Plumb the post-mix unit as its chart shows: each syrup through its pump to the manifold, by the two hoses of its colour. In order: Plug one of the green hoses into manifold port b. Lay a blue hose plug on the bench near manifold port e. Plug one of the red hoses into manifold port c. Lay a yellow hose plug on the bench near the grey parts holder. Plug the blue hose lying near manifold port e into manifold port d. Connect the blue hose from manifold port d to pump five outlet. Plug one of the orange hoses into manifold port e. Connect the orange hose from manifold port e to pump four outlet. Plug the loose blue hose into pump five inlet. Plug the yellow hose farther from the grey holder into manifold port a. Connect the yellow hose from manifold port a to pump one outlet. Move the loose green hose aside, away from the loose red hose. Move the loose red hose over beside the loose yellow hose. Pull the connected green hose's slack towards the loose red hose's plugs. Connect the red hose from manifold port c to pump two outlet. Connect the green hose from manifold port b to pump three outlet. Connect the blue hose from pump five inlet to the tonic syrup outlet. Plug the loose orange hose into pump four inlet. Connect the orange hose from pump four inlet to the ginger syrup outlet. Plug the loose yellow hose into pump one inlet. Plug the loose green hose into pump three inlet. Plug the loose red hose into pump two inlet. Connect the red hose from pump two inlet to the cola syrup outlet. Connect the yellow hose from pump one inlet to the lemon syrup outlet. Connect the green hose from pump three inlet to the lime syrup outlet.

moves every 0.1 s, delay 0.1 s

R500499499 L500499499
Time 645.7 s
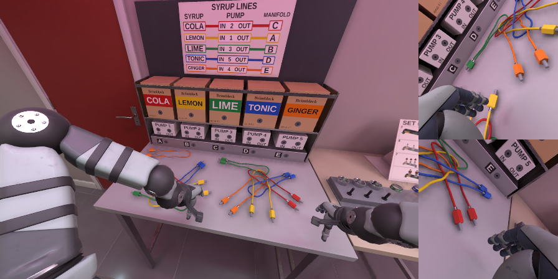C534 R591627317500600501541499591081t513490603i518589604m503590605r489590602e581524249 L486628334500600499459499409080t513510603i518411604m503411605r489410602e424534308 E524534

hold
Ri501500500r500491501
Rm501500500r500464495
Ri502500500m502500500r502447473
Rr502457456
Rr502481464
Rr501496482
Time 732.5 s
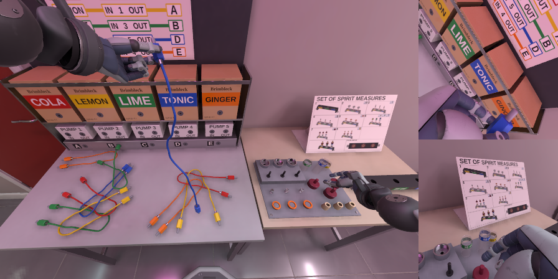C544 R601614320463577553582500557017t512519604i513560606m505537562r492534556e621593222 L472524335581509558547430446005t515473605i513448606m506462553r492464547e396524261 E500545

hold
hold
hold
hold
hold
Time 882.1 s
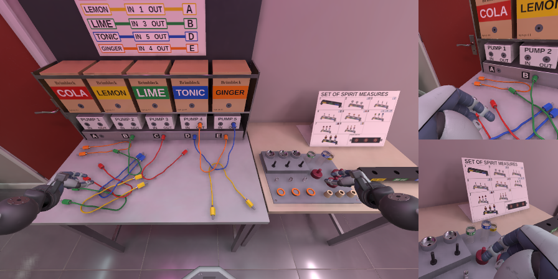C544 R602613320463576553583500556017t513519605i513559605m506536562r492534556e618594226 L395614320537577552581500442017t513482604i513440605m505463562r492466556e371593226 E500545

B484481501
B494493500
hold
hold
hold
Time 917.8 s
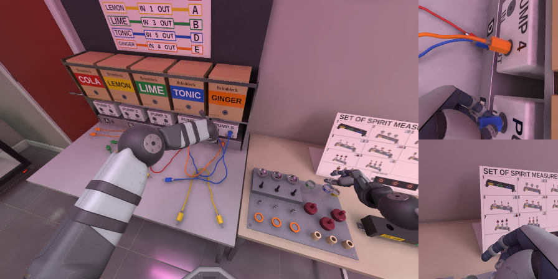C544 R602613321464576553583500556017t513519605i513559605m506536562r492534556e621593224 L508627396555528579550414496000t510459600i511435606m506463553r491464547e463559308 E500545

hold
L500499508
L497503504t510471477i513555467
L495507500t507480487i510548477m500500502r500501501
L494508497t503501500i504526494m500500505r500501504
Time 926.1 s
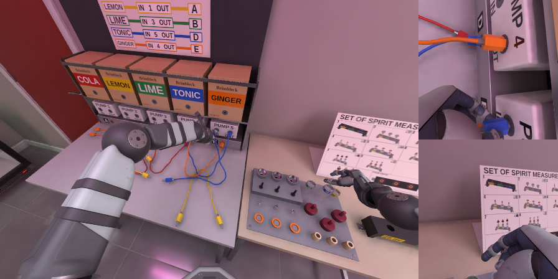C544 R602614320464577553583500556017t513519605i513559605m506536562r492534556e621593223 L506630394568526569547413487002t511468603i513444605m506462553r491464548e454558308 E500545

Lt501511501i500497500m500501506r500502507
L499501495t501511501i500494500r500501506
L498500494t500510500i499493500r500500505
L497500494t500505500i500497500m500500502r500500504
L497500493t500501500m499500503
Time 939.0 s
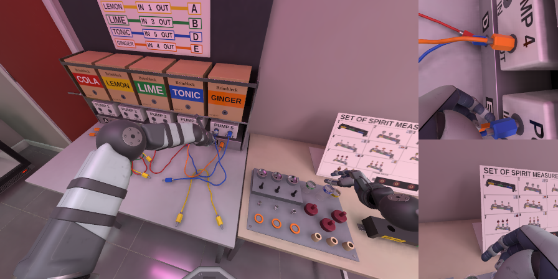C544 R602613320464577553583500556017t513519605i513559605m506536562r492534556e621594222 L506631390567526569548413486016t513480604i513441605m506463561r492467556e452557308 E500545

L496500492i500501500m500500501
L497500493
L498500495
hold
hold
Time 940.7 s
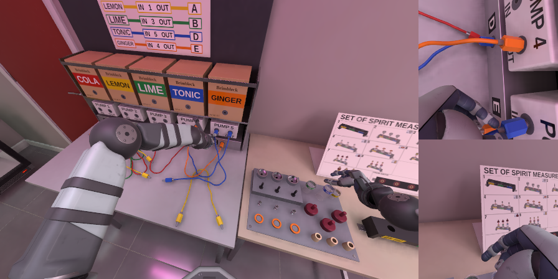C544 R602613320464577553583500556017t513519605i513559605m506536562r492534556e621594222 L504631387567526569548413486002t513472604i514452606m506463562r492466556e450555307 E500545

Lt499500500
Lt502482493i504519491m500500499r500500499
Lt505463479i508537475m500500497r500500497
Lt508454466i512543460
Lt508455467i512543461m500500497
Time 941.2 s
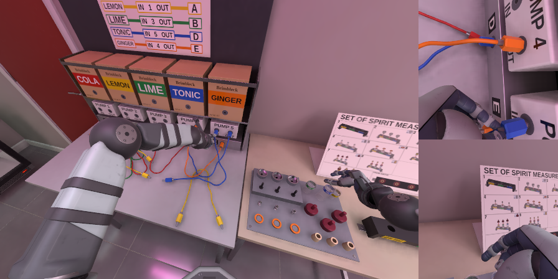C544 R602613320464577553583500556017t513519605i513559605m506536562r492534556e621593222 L504631387567526569548413486000t513470604i514455606m506463561r492466554e450555307 E500545

L500497501m500500497r500500498
L501497503r500500498
L502496505i512546460m500500497r500500498
L503495508r500500498
L504495510m500500498r500500498
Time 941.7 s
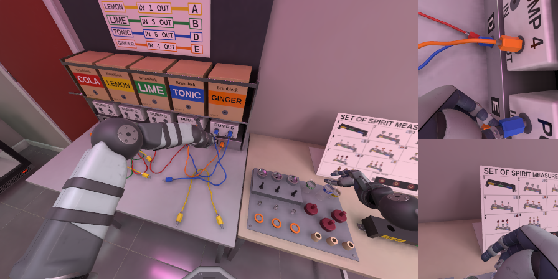C544 R602613320464577553583500556017t513519605i513559605m506536562r492534556e621594223 L505631388567527569548413487000t512466603i513452606m506463556r492466551e451555308 E500545

L505494512m500500498r500499498
L505493514m500500498r500499498
L505492515m500500498
L506491516m500499498r500499499
L506491516r500499499
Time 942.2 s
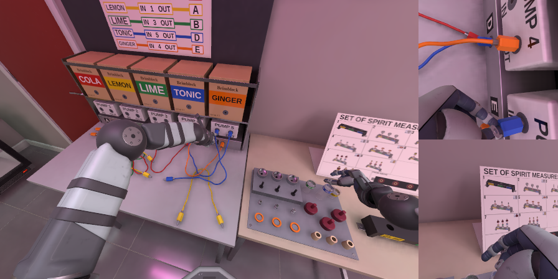C544 R602613321464576553583500556017t513519605i513559605m506536562r492534556e622593224 L506630391567528568548413488000t512465603i513451606m506463553r492465548e454557309 E500545

Lt508461469r500499499
Lr500499499
Lt508465471i513551459
L505496512t508466472
hold
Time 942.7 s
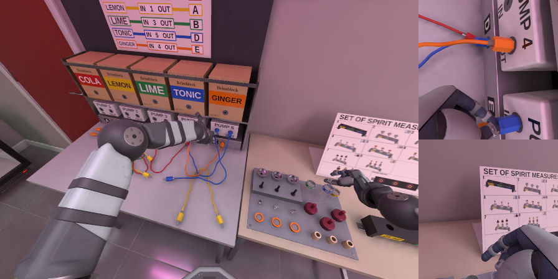C544 R602613321464576553583500556017t513519605i513559605m506536562r492534556e622593224 L506629392567529569549413489000t512460601i512446607m506462552r491464547e454557309 E500545

hold
hold
L503499508t508466473i513552461
L501502503t506472481i511547470m500500501r500501501
L499504500t503494496i505526489m500501505r500501504
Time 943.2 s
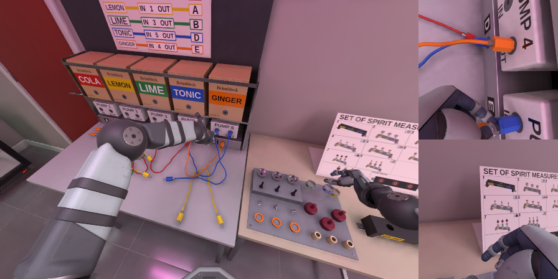C544 R602613321464576553583500556017t513519605i513559605m506536562r492534556e622593224 L506629391567528569548413488000t512460601i512447607m506462552r491464547e454556309 E500545

L498505498t501517503i501499498m500501506r500502508
Lt500520503i500492499m500501507
L499499497t499519502i499487499
L497494490500502500500t499511501m500501503r500500502
L494489484498504500500t500503500i500497500m499500502
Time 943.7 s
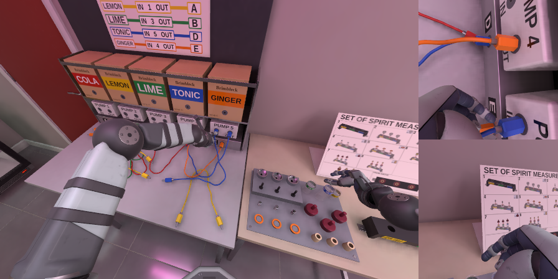C544 R602614320464577553583501556017t513519605i513559605m506536562r492534556e621593222 L505631388568527569548413487017t512481604i513441605m506463561r492466555e451556307 E500545

L492485477497505501500t500499500i500501501
L490484472497505501500t500498500e485474491
L488487464498504501500e483473489
L487491457498503501500e481475487
L487494452e481478487
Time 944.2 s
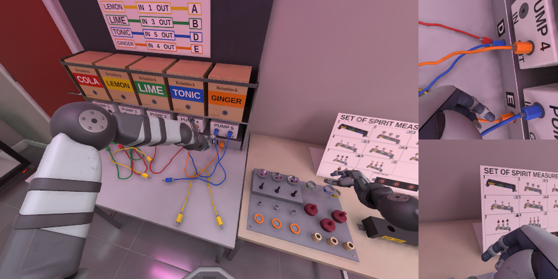C544 R602614320464577553583500556017t513519605i513559605m506536562r492534556e621594222 L501624373572531562548413487017t512482605i513440606m505463562r492466555e443544303 E500545

L486496450499501500500e483480487
L485497448498500500500
L486498451
L489498461
L492499473
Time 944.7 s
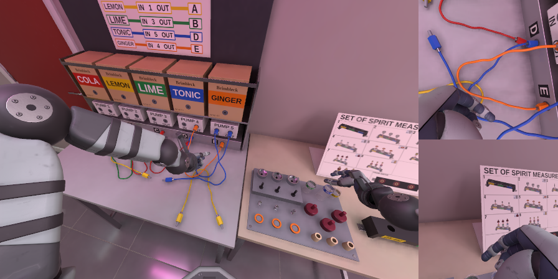C544 R602613320464577553583500556017t513519605i513559605m506536562r492534556e621594222 L494623350573532561548413488017t512481605i513440606m505463562r492466555e434532296 E500545

L496499486
hold
L499500499
hold
hold
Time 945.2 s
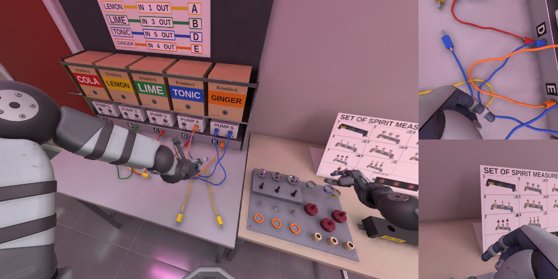C544 R602614320464577553583500556017t513519605i513559605m506536562r492534556e621593222 L492622343573532561548413488017t512481605i513440606m505463562r492466555e432530294 E500545

hold
B501503500
B503510500
B506521500
B509533500
B512543499
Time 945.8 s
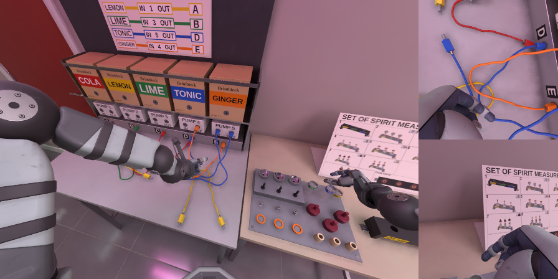C544 R601614320463576553583501556017t513519605i513559605m506536562r492534556e619593223 L491622343572533561549414488017t512481605i513440606m505463562r492466555e429530295 E500545

B514551499
B516558500
B517561500
B518562499
B518562499
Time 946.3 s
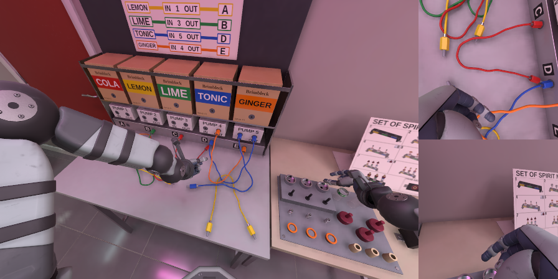C544 R601613320464577553583500556017t513519605i513559605m506536562r492534556e618593224 L491622343573532561548413489017t512481605i513440606m505463562r492466555e428530295 E500545

B517560499
B515555500
B513548500
B511540500
B509530500
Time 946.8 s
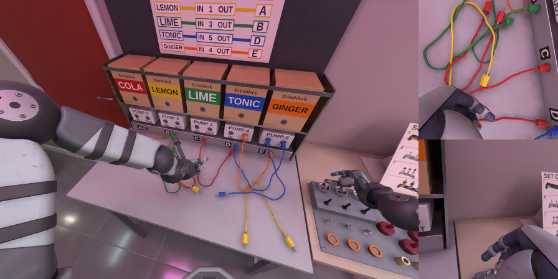C544 R602613320464577553583500556017t513519605i513559605m506536562r492534556e620594222 L492622343573532561548413489017t512481605i513440606m505463562r492466555e431530294 E500545

B506519500
hold
hold
L503499498500500501500
L501499498
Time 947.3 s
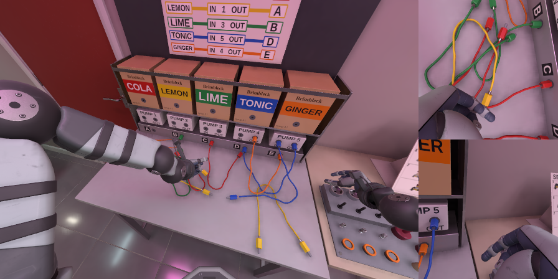C544 R602613319464577553583500556017t513519605i513559605m506536562r492534556e622594222 L492622342573532561548413488017t512481605i513440606m505463562r492466555e433530294 E500545

hold
hold
hold
hold
hold
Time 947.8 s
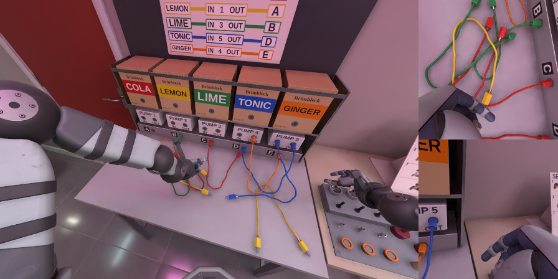C544 R602613320464577553583500556017t513519605i513559605m506536562r492534556e621593222 L492622343572533561549413489017t512481605i513440606m505463562r492466555e433530294 E500545

L498502501501505502500t500498500i500504500
L495505504501511504500t500495500i500507500
L492507506501515505500t500495500i500507500
L492507507502518506500t500495500i500507500
L493506507503519506500t500496500i501507500
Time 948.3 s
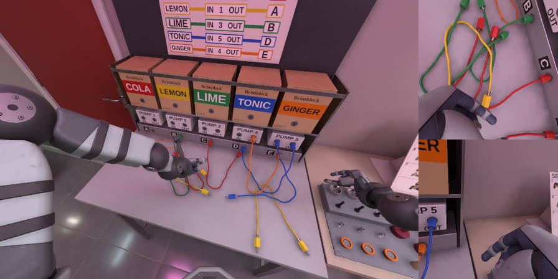C544 R602613320464577553583500556017t513519605i513559605m506536562r492534556e621593223 L491624344578536551551416481010t512478605i513446606m505463562r492466555e428532295 E500545

L494506507503519507500t500496500
L494506506503519507500t500495500
L495505506504520506500t500495500
L494505507504520505500t500497499i500504498
L494505507505519505500t500497500i500500499
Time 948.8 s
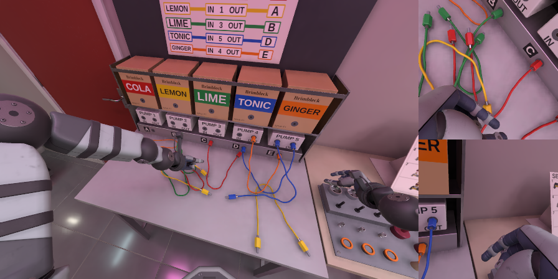C544 R602614320464577553583500556017t513519605i513559605m506536562r492534556e621594222 L488628347587544523549424458001t513471605i514452606m505463562r492466555e423536296 E500545

L495505506505519505500
L495504505505519505500t500499500
L495504505506519505500
L495505506506519504500
L496504506506519503500
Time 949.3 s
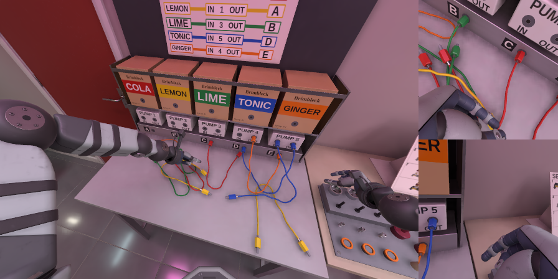C544 R602613320464577553583500556017t513519605i513559605m506536562r492534556e621594222 L486631350586550498538432437000t513468604i514453605m505463562r492466555e422539297 E500545

L496504506507519503500
L496504505507519503500
L495504505507519503500
L496504505507519502500
L496505506507519501500
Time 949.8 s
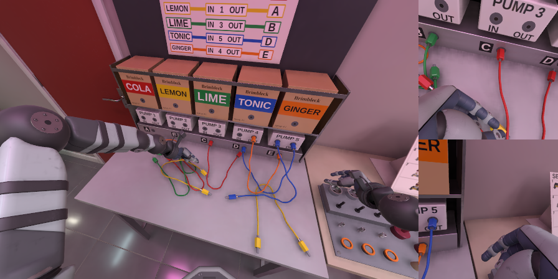C544 R602613320464577553583500556017t513519605i513559605m506536562r492534556e621594222 L484634353577558472513444418000t513468604i514453605m505463562r492466555e424544300 E500545

L496506506507519501500
L496505505507519500500
L496505505507519500500
L496506504507519499500
L497507504507519499500
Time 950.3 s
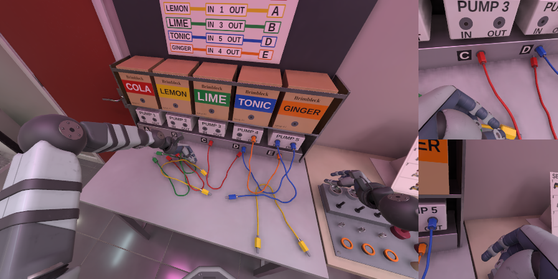C544 R602613320464577553583500556017t513519605i513559605m506536562r492534556e621594222 L482638356563564455483455412000t513468604i514453605m505463562r492466555e426551304 E500545

L497508504507518498500
L497509505507519498500
L496510504507519497500
L497513503507519497500
L498516503506518497500
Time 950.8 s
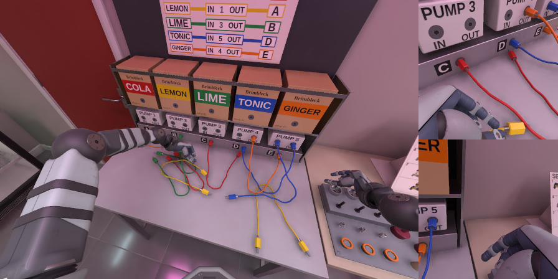C544 R602613320464577553583500556017t513519605i513559605m506536562r492534556e621594222 L480643359547568444451468419000t513468604i514453605m505463562r492466555e428564308 E500545

L499514502505514497500
L498510500503510498500
L498505499
L499501499501501499500
hold
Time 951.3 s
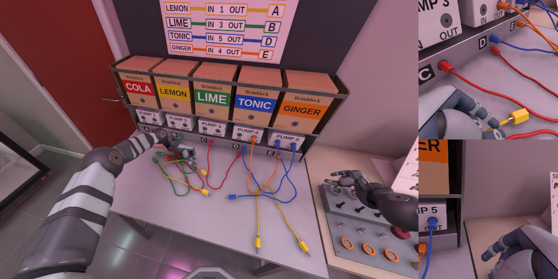C544 R602614319464577553583500556017t513519605i513559605m506536562r492534556e621594222 L479649360536571439432475431000t513468604i514453605m505463562r492466555e431579309 E500545

L498499498500500500500
hold
hold
L507501496502499501500
L515502493503499503500
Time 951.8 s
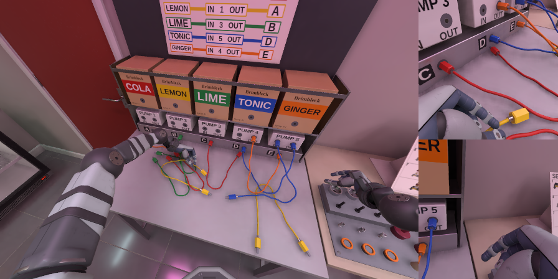C544 R602613320464577553583500556017t513519605i513559605m506536562r492534556e621594222 L479649360536571440432476431000t513468604i514453605m505463562r492466555e431580309 E500545

L521503490504499505500
L523504489505499506500
L519503490505499505500
L512502493503499503500t500503500i499497500
L505501496t500507500i499493500
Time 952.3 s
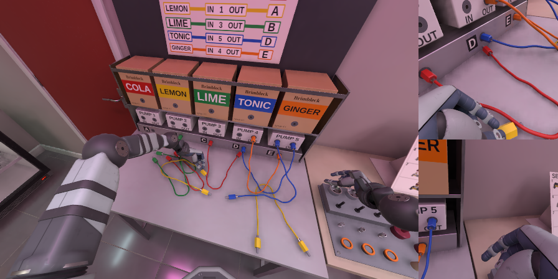C544 R602614320463577553583500556017t513519605i513559605m506536562r492534556e621594222 L490652356531579446435476428000t513468604i514453605m505463562r492466555e437569310 E500545

L500500498501500500500t500510500i499490500
Lt500510500i499490500
hold
L500499498
hold
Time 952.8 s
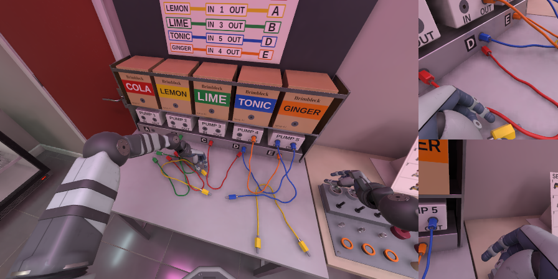C544 R602613320464577553583500556017t513519605i513559605m506536562r492534556e621594222 L491652355530579447436476427015t513480604i513441605m505463562r492466555e439567310 E500545

hold
L499500499
L499503499
L499508499
L499512499
L499513499
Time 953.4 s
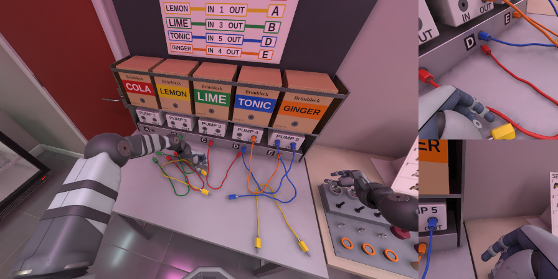C544 R602613320464577553583500556017t513519605i513559605m506536562r492534556e621594222 L491654355530579447436476427016t513481604i513441605m505463562r492466555e439569310 E500545

L499511499
L499508498
hold
Li500499501
hold
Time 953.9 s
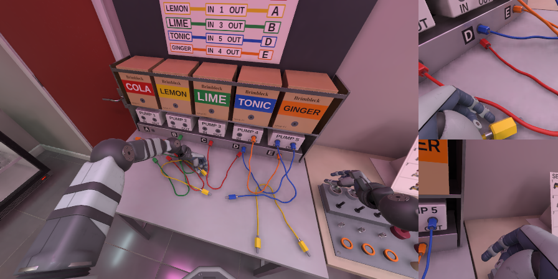C544 R602613320464577553583500556017t513519605i513559605m506536562r492534556e621594222 L491658356531579448435477427016t513481604i513442605m505463562r492466555e439573310 E500545

L499502498499500501500i499498501
hold
Li499497501
Lt500499500i499500500
Lt500495500i500504500
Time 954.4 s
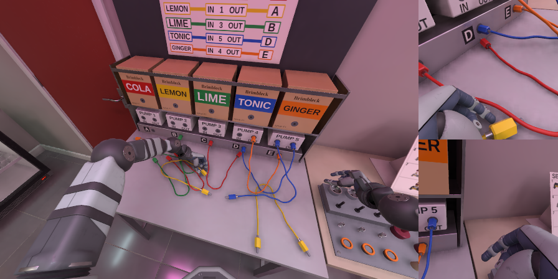C544 R602614320464577553583500556017t513519605i513559605m506536562r492534556e621594222 L491658356530580447436476427015t513481604i513443605m505463562r492466555e440573310 E500545

hold
Lt500496500i500504500
Lt500496500i500503500
Lt500501500i499500500
Lt501488496i501511496m500500499r500500499
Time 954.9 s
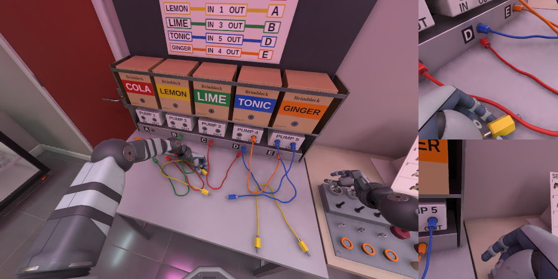C544 R602613320464577553583500556017t513519605i513559605m506536562r492534556e621594222 L491659356530579447436476427008t513476604i513447605m505463562r492466555e440573310 E500545

Lt502476491i503522490m500500497r500500497
Lt504469486i506528485
L496498501t503473488i503525487m500500497
L494496505t504481493i499517493m501500497r500500498
L491496507t504488496i500511496r500500498
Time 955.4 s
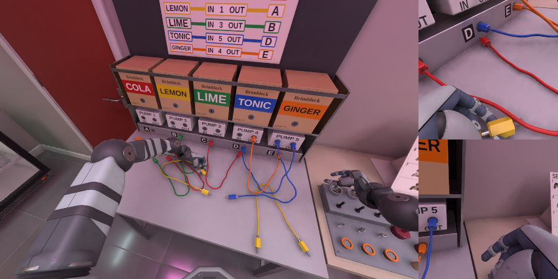C544 R602613320464577553583500556017t513519605i513559605m506536562r492534556e621594222 L490659356530579447436475427005t509474604i514450604m505463559r492466553e440573310 E500545

L490496508t504486496i500512496m500500497r500500498
L492496507i499513496r500500498
L494496504501500499500m500500498r500500498
L497497502m500500498r500499498
hold
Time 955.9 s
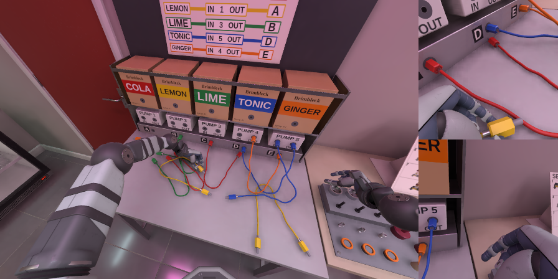C544 R602613320464577553583500556017t513519605i513559605m506536562r492534556e621594222 L486657360530579447436476427006t510474604i513449605m505463555r492466549e438576310 E500545

hold
Lm500499499r500499498
hold
L499494498500499499500
L498484498499499498500
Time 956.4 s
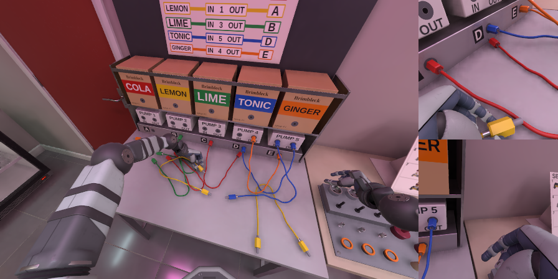C544 R602613320464577553583500556017t513519605i513559605m506536562r492534556e621594222 L487657360531579447436477427006t510474604i513449605m505462553r492464547e438576310 E500545

L498473499499498497500
L498465498499497496500
L497461498499497495500
L497459497499497494500
L495460496498497493500
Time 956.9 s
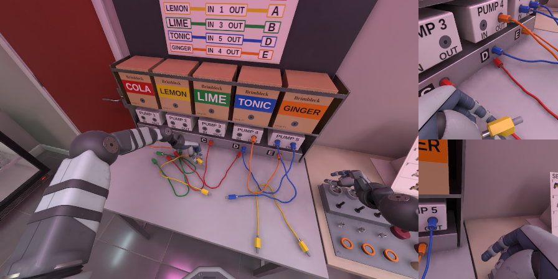C544 R602613320464577553583500556017t513519605i513559605m506536562r492534556e621594222 L486640360539576448438480425006t510475604i513449605m505462553r492464547e433565309 E500545

L493461494498496492500
L490461491498496491500
L488462489498496490500
L488463488499496489500
L487463488499495489500
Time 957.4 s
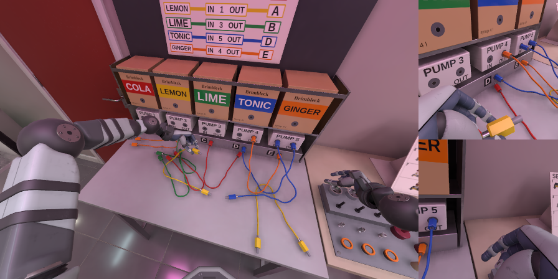C544 R602613320464577553583500556017t513519605i513559605m506536562r492534556e621594222 L482619357554567449441487420006t511475604i513449605m505462553r492464547e423553303 E500545

L487463488498496489500
L487463488498496489500
L488463487499496489500
L488463487500496489500
L487464488499497489500
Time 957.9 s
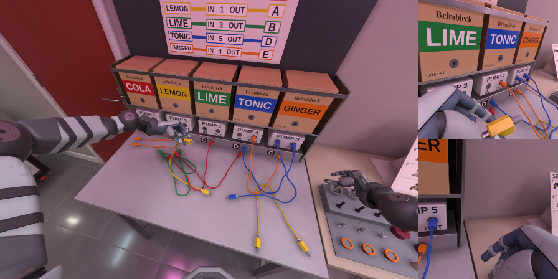C544 R602613320464577553583500556017t513519605i513559605m506536562r492534556e621594222 L477601351569554452446496416006t511475604i513449605m505462553r492464547e409545294 E500545

L487464488499497489500
L487464488499497489500
L488463487500497489500
L488463487500497489500
L488463487500497489500
